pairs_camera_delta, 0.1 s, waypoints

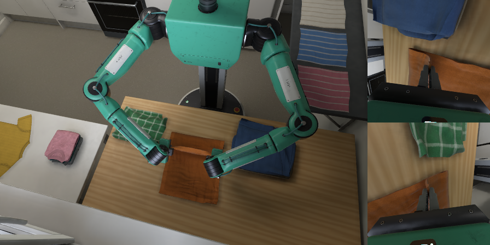R -76 129 1217, 20 -5 98, 15 -98 -8, 4. L 167 172 1167, 21 -5 98, -16 98 8, 4. Base. Camera 1984, -9 -43 -90

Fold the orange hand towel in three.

R: position x=+2 y=+25 z=+27 rotation rx=+2.1 ry=+0.3 rz=-0.3 grip=-4 | L: position x=+1 y=+27 z=+26 rotation rx=+1.8 ry=+0.4 rz=-0.4 grip=-4 | base forward=+0 left=+0 turn_left=+0.0
